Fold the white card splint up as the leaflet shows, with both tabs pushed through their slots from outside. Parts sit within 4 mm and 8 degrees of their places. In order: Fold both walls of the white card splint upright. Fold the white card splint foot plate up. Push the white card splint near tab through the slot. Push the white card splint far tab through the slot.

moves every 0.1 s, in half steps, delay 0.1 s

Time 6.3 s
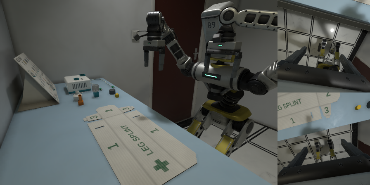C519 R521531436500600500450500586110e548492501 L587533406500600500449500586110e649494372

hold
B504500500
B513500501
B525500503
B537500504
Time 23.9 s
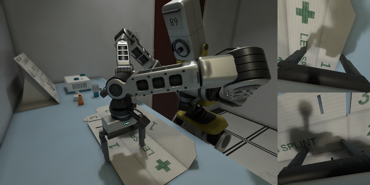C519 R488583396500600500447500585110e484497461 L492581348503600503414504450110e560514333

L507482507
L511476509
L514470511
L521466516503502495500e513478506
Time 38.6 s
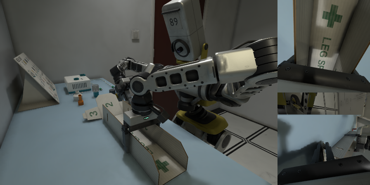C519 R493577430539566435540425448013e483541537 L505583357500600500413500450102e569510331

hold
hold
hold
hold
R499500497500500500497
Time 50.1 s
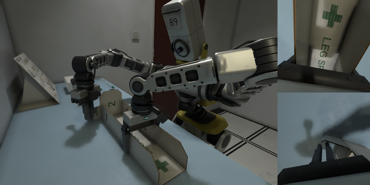C519 R451574388501600498536502593013e469523457 L505583357499600500414499449102e569510331

R462502485500426500500
R458502502499434502500
R462502519499454502500
R473504528500478500500
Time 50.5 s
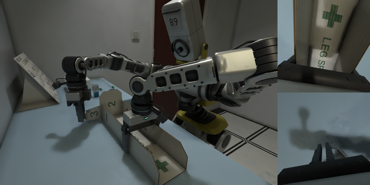C519 R443574386501600498486502599013e469526454 L505583357499600500414499449102e569510331

R490504531500508500500
R505502529500530500500
R512502522503534499500e496484528
R513502513501528498500
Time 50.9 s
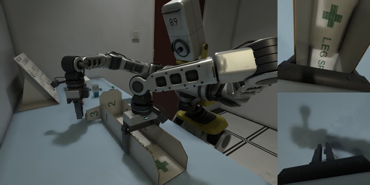C519 R442574392500600498491502600013e467525460 L505583357499600500414499449102e570510331

R515502507500512500500
R515502507500492500500
R517500504500472500500
R517500504500456500500
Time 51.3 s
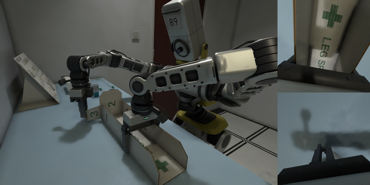C519 R445574395500600498500502600013e466523464 L505583357499600500414499449102e570510331

R515502502500440500500
R513502501501434498500
R508502498503458499500
hold
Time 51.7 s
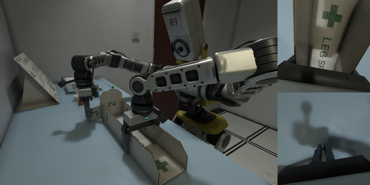C519 R449574396501600498460502592013e466524466 L505583357499600500414499450102e570510331

R499502497500498500500
R498502499
hold
hold
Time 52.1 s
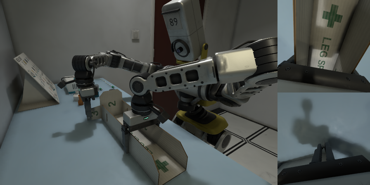C519 R449574396500600498455502589013e466524466 L505583357499600500414499450102e570510331

R498502499501500498493
hold
hold
hold
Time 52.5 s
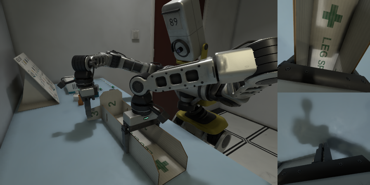C519 R449574396501600498455502589005e466524466 L505583357499600500414499450102e570510331

hold
R499502497500500500497
hold
hold
R499502497500500500507
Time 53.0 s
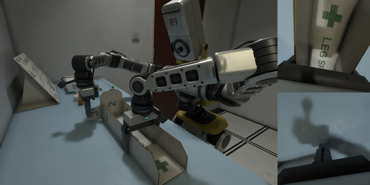C519 R449574396501600498454502589004e465524466 L505583357499600500414499450102e570510331

hold
hold
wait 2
R499500497502506501540
R499498494500514500540
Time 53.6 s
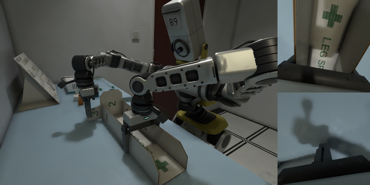C519 R449574396501600498454502589005e465524466 L505583357499600500414499450102e570510331

R502492485501528498520
R507486474501538498500
R512488463502540501500
R514494459502536501500
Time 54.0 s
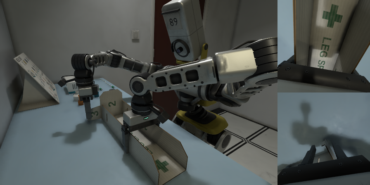C519 R450572393501600499472502596055e467523463 L505583357499600500414499450102e570510331

R522498462502522501500
R533500467
R538502474e511488483
R537502483
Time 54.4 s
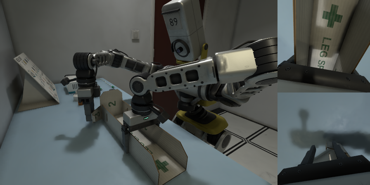C519 R455571385500600500489500599055e470522456 L505583357499600500414499450102e570510331

R530502493
R523502498
R519502500
R518502502
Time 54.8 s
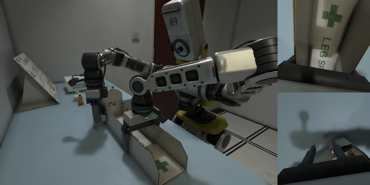C519 R463571384499600499489501599055e471519455 L505583357499600500414499450102e570510331

R512502503
R508502503
R506502502
hold
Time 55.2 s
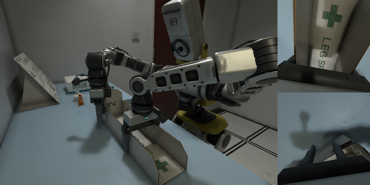C519 R465571384499600499489501599054e471519456 L505583357499600500414499450102e570510331

hold
hold
R488484492 L499516497502500497510
R477464488 L495498497
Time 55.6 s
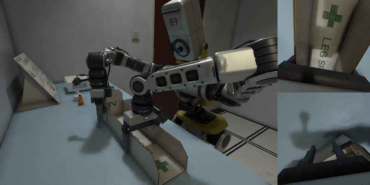C519 R465569384500600499488501599055e471519456 L505584357500600501413500450110e569510331

R473438490 L495468497
R479420496 L497436501
R487410501 L500408500e518466516
R492412502 L500392500e519460522
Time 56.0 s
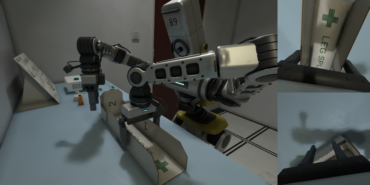C519 R460556383500600499489501599055e474516453 L504574357500600501413501450110e570508331

R493428503 L505390503e517464522
R496450502 L508400505e513470520
R499474502 L508422505
L508446505
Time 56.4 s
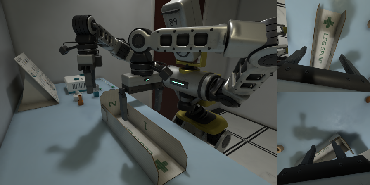C519 R459541383500600499489501599055e480510449 L505551358500600501413501450110e574500336

L505472503
hold
hold
hold
hold
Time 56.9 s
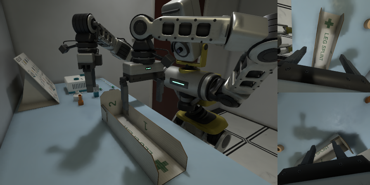C519 R459541383500600499489501599055e480510449 L506546358500600501413501450110e575498338

L502502501
R500500500
L502500501
hold
hold
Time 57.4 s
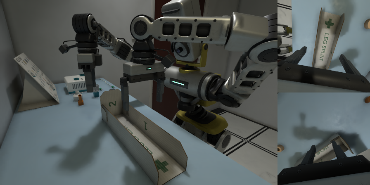C519 R459541383500600499489501599055e480510449 L506546359500600501413501450110e575498337

hold
hold
hold
hold
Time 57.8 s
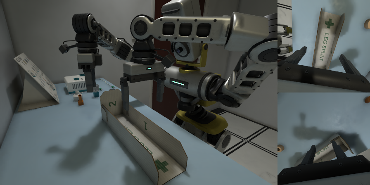C519 R459541383500600499489501599055e480510449 L507546359500600501413501450110e575498337

hold
hold
hold
hold
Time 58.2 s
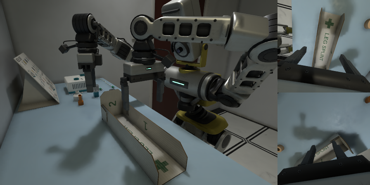C519 R459541383500600499489501599055e480510449 L507546359500600501413501450110e575498337

done
